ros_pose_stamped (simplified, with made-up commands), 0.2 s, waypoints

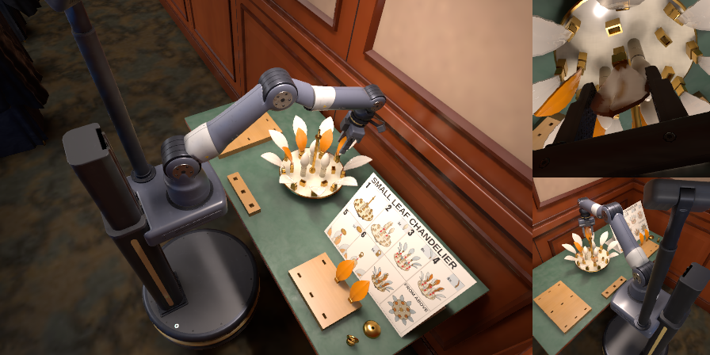R 627 -108 189, -22 13 -97, -51 -86 0, 48. Base. Camera -55 -752 1096, 31 55 -78, 88 -48 1
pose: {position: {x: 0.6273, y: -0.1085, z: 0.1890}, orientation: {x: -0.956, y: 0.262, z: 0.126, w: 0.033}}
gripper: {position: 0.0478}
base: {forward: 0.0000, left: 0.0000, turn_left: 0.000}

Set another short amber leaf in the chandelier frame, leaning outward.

pose: {position: {x: 0.6292, y: -0.1071, z: 0.1624}, orientation: {x: -0.956, y: 0.263, z: 0.125, w: 0.033}}
gripper: {position: 0.0298}
base: {forward: 0.0000, left: -0.0001, turn_left: 0.000}
